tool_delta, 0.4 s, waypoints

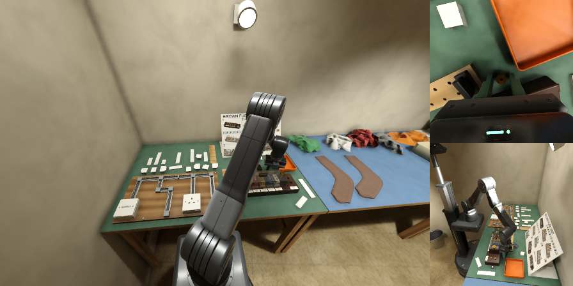R 346 688 596, 0 100 1, 97 0 -24, 36. Base. Camera 704, 0 61 79, 100 0 0

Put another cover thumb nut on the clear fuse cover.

R501500501500500500477 B500500500
